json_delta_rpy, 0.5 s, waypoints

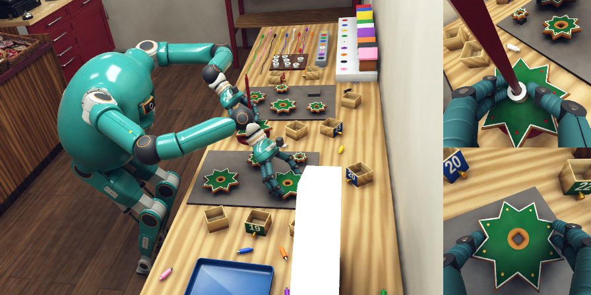R 766 -399 37, 58 -30 -76, -39 -92 7, 96, tips 0 -56 145, 12 57 147, -12 57 147. L 601 -100 61, 65 -40 -64, -66 -72 -22, 23, tips 0 21 146, 12 -17 146, -12 -20 147. Base. Camera 920 -1399 866, -27 79 -56, 96 23 -14

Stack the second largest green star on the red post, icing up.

{"right": {"position": {"x": -0.1, "y": 0.0, "z": 0.0}, "rotation": {"roll": 0.0, "pitch": 0.0, "yaw": -0.5}, "grip": 0.55, "thumb": {"thumb_x": 0.0, "thumb_y": 22.5, "thumb_z": -0.4}, "index": {"index_x": 0.0, "index_y": -18.0, "index_z": 0.9}, "middle": {"middle_x": 0.0, "middle_y": -20.8, "middle_z": 0.2}}, "left": {"position": {"x": -5.0, "y": 3.0, "z": 8.7}, "rotation": {"roll": 0.0, "pitch": 0.1, "yaw": -0.5}, "grip": 0.32, "thumb": {"thumb_x": 0.0, "thumb_y": 8.4, "thumb_z": 0.0}, "index": {"index_x": 0.0, "index_y": -10.6, "index_z": 0.0}, "middle": {"middle_x": 0.0, "middle_y": -8.3, "middle_z": -0.5}}, "base": {"forward": -0.1, "left": -0.2, "turn_left": 0.0}}
